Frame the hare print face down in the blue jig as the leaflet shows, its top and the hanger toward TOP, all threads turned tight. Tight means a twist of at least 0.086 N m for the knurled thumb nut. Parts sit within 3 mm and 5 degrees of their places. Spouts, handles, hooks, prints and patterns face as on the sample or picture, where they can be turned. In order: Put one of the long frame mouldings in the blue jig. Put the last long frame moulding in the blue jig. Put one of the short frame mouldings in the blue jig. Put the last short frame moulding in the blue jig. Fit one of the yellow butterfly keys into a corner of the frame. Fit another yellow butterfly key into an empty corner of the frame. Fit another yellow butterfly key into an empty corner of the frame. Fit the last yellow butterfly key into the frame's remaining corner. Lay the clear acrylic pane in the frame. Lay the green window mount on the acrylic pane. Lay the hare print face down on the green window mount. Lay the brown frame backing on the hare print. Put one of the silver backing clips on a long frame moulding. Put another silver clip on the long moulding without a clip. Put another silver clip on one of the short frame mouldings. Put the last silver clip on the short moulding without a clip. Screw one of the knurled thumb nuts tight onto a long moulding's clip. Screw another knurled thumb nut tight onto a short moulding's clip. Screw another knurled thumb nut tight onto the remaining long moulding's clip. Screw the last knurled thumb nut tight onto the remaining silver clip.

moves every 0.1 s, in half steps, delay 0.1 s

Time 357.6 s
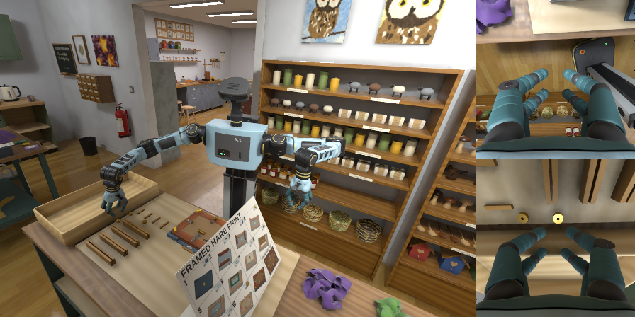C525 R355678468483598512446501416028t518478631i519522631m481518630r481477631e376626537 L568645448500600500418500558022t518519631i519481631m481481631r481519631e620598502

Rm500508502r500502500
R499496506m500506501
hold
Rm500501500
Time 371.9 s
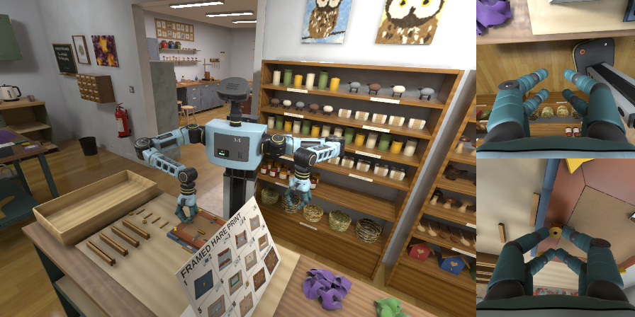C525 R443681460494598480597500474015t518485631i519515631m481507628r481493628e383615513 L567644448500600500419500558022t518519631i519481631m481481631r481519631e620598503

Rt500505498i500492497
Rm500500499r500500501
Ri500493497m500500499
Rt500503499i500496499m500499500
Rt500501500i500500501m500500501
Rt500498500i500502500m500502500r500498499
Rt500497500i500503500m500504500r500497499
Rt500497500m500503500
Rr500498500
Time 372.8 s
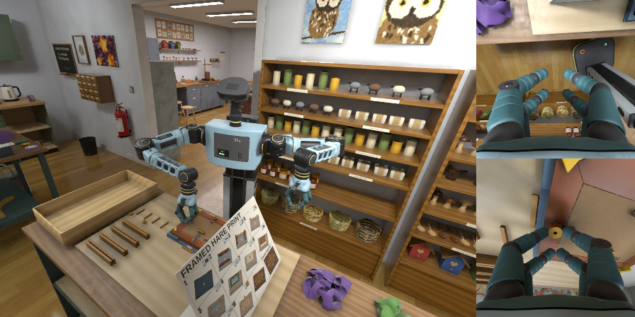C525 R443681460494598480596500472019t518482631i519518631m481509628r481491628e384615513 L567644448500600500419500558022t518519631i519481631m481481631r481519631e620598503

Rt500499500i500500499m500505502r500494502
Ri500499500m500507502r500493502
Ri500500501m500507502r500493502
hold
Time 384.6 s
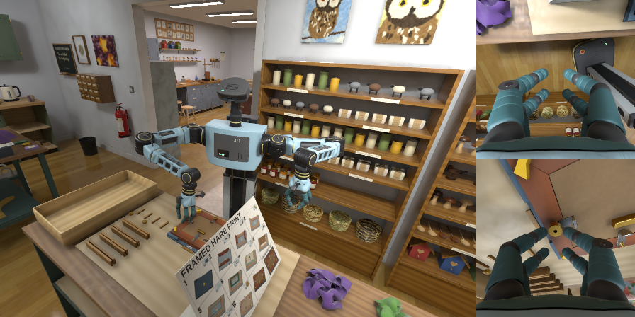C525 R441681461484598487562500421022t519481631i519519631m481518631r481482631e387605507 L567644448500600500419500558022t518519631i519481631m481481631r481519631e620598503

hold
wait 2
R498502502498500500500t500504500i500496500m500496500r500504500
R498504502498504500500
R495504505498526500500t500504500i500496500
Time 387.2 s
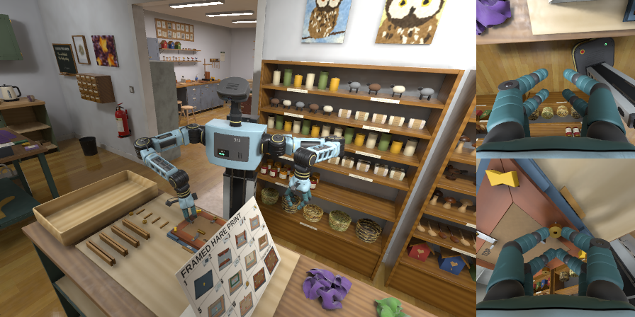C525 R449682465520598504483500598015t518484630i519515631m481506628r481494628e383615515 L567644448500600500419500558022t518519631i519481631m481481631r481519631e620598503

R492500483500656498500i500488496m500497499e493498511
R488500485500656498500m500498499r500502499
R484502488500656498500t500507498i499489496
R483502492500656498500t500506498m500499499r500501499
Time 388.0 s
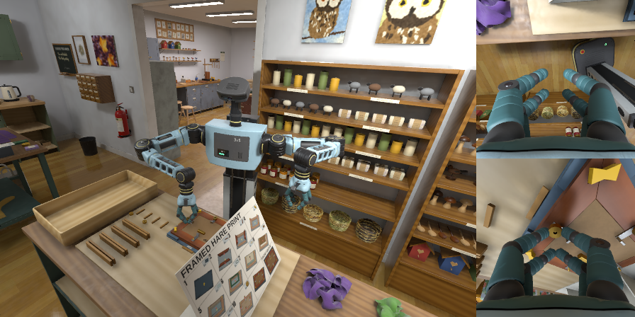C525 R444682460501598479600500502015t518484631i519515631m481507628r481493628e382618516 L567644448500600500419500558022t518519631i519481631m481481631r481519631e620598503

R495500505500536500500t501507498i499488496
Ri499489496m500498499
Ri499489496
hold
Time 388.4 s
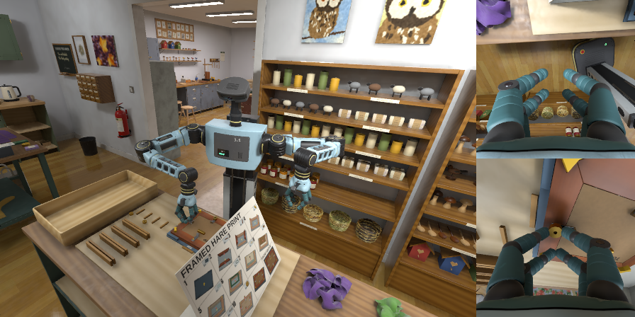C525 R443682460494598480596500471015t519484631i519515631m481507628r481493628e384618514 L567645447500600500419500558022t518519631i519481631m481481631r481519631e620598503

hold
Rt500503499i500495498m500499500r500501500
Rt499500500i500501500m500500501r500500501
Rt500498500i500502500m500502500r500498500
Rt500497500i500503500m500503500r500497500
hold
Rt500499500
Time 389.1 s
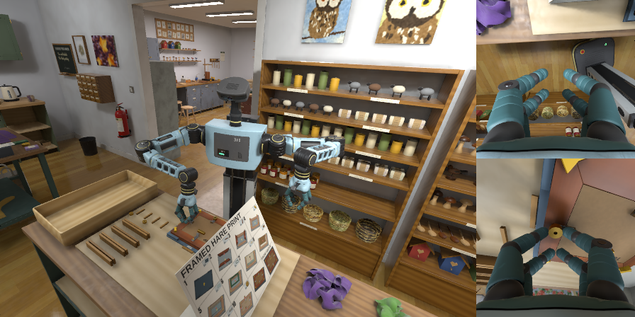C525 R443682460494598480596500471020t519482631i519518631m481509628r481491628e384618514 L567644448500600500419500558022t518519631i519481631m481481631r481519631e620598503

Rm500506501r500494501
Rm500507502r500493502
Rm500507502r500493502
Rm500505502r500495502
hold
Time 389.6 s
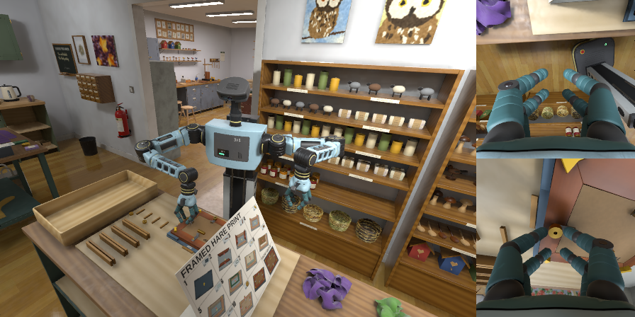C525 R443682460494598480596500471022t519481631i519519631m481515630r481485630e384618514 L567644448500600500419500558022t518519631i519481631m481481631r481519631e620598503

Rm500502501
R500494500500486500500r500499500
R504488499500460500500r500499500
R510484501500424500500
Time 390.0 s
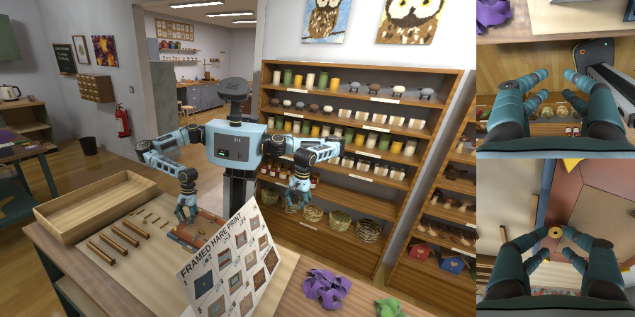C525 R443681460495598480597500475022t519481631i519519631m481518631r481482631e384618514 L567645448500600500419500558022t518519631i519481631m481481631r481519631e620598503

R514488502500388500500
R517492506500362500500
R517496510500350500500e488484514
R516498514500346498500e493484507
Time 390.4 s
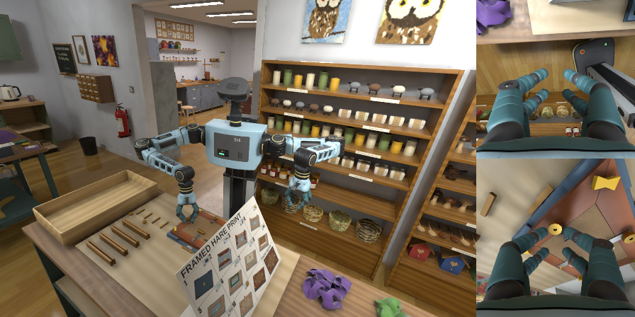C525 R446680460507598481594500535022t519481631i519519631m481519631r481481631e382616516 L567644448500600500419500558022t518519631i519481631m481481631r481519631e620598503

R512500516500346498500e498488500
R509500519500344498500e501488494
R507500521498344498500
R503498522498344500500
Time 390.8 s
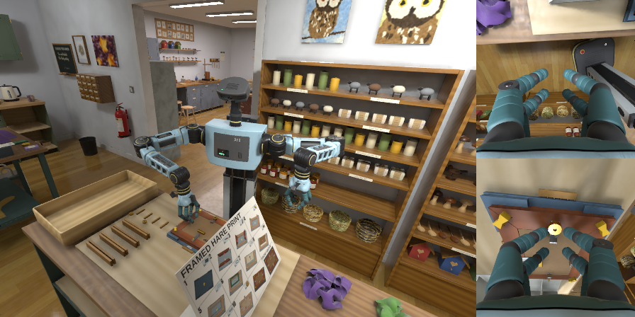C525 R448680463520598494533499594022t519481631i519519631m481519631r481481631e381614517 L567644448500600500419500558022t518519631i519481631m481481631r481519631e620598503

R497498523498344500500
R493498521500344500500
R489500520500344500500
R486500516500344500500
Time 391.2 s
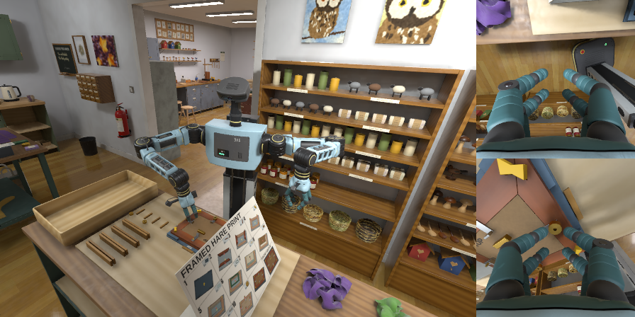C525 R448680466518598511448500586022t519481631i519519631m481519631r481481631e383613513 L567644448500600500419500558022t518519631i519481631m481481631r481519631e620598503

R482500515500344500500
R481498511500344500500
R478498505500344500500e522484471
R478498501500344500500
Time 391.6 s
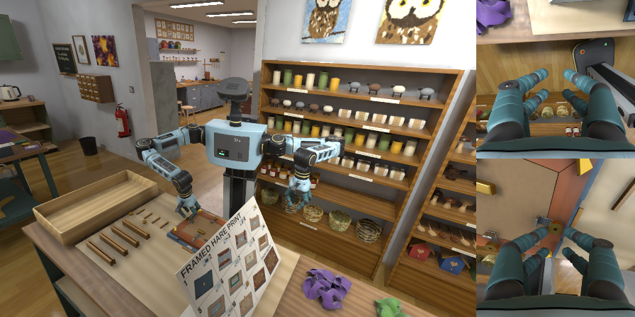C525 R445680469503598521401500514022t519481631i519519631m481519631r481481631e387613508 L567645448500600500419500558022t518519631i519481631m481481631r481519631e620598503

R479500495500344500500
R483500492500346500500
R484500488500346502500
R486498486500346502500
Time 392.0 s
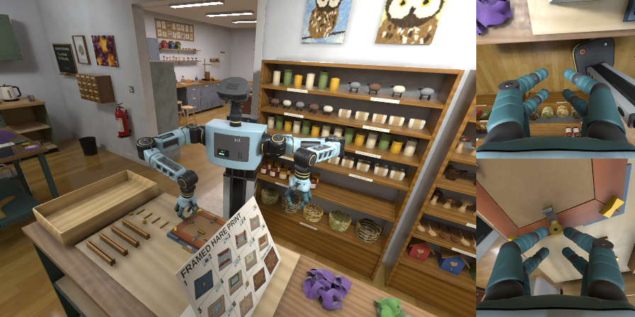C525 R441680467486598515426500433022t519481631i519519631m481519631r481481631e389611505 L567645448500600500419500558022t518519631i519481631m481481631r481519631e620598503

R492498483500344500500
R496500482500344500500e495478505
R500504482500344500500
R502506486500356500500
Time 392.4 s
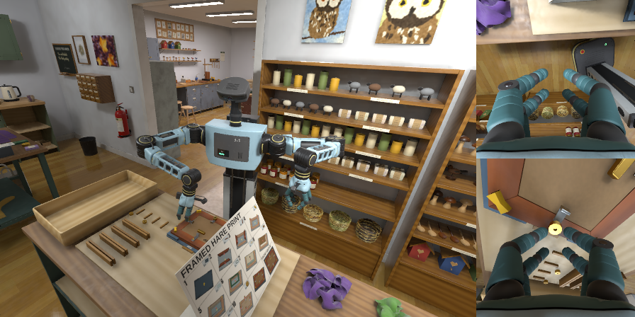C525 R440680464479598501494500400022t519481631i519519631m481519631r481481631e389608505 L567645448500600500419500558022t518519631i519481631m481481631r481519631e620598503

R505508489500378500500
R505506493500412500500
R503504495500450500500
hold
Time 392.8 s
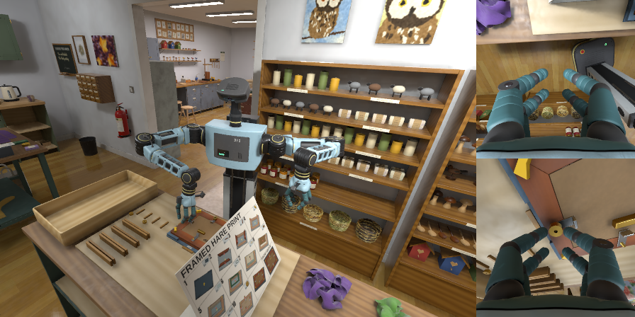C525 R441681461484598486565500424022t519481631i519519631m481519631r481481631e387606507 L567644448500600500418500558022t518519631i519481631m481481631r481519631e620598503

hold
hold
hold
Rt500505500i500496500m500496500r500505500
R499502504498504500500
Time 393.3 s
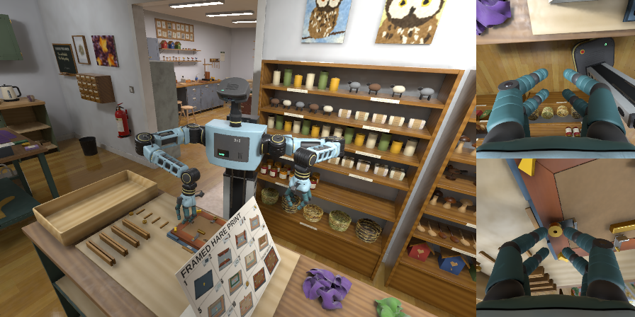C525 R441681461485598486569500428022t519481631i519519631m481518631r481481631e387606508 L567645448500600500419500558022t518519631i519481631m481481631r481519631e620598503

R497502506498526500500t500502500i500498500m500499500r500501500
R495502509500556500500t500506497i500490496m500490496r500509496
R494502513500596500500t500512494i500480491m500481491r500517491
R492500517500626500500t500513494i500479490m500481490r500519491
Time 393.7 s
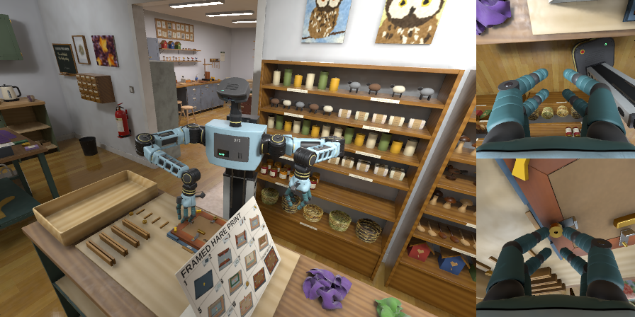C525 R441681462483598488555500417016t518484630i519517631m481512630r481488629e387606507 L567644448500600500418500558022t518519631i519481631m481481631r481519631e620598503

R495500521500646500500i500480491m500487493r500513494
R499500522500652500500i500480492m500490496r500510496
R503500522500656500500e511516490
R507498521500656500500
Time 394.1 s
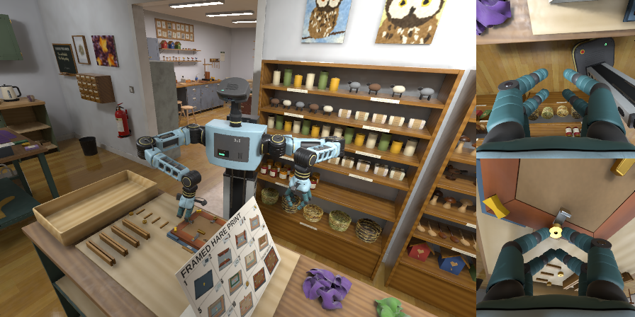C525 R440682465480598505478500402014t518485630i519516630m481506627r481494627e389610505 L567645447500600500419500558022t518519631i519481631m481481631r481519631e620598503

R511500519500656500500
R514500516500654500500t500511496i500482492m500491495r500509496
R518500512500654500500i500483493m500492496r500508496
R519500507500656500500
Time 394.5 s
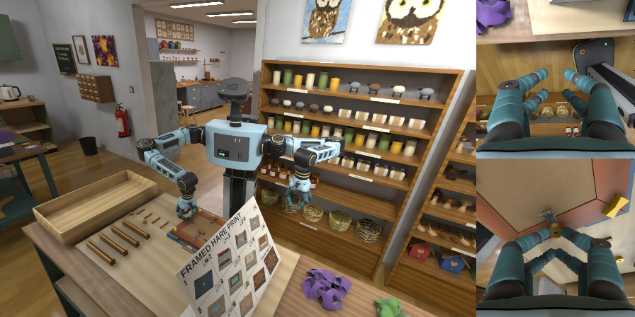C525 R442682468490598519411500455014t518485630i519515630m481505628r481494627e390612505 L567645447500600500419500558022t518519631i519481631m481481631r481519631e620598503

R519500504500656500500t500510497m500493497r500507497
R518500500500656500500i500484494e479508527
R518500496500654500500m500494497r500506497e478504529
R517500492500654500500t500509497i500486495e478500529
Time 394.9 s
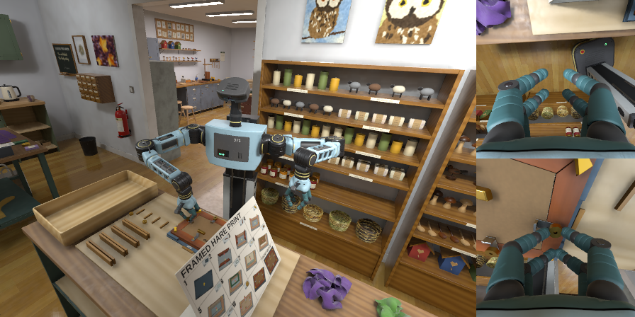C525 R446682468508598519408500540015t518485630i519515630m481506628r481494628e387615509 L567644448500600500419500558022t518519631i519481631m481481631r481519631e620598503

R512500486500656500500i500487495m500495498r500504498
R510500485500656498500t501508497m500496498
R506500483500656498500i500488496m500497499r500503499
R502500482500656498500t500507498
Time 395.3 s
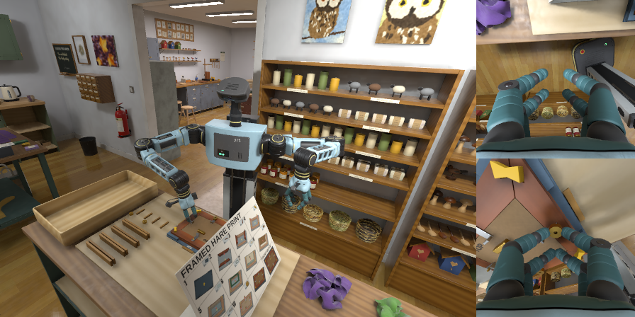C525 R448682465520598506472500596015t518485630i519516630m481506628r481493628e383615514 L567645448500600500418500558022t518519631i519481631m481481631r481519631e620598503

R496500482500656498500i500489496r500503499
R492500483500656498500t500507498m500497499
R488500485500656498500m500498499r500502499
R484500488500656498500t500506498i500490497e504506497
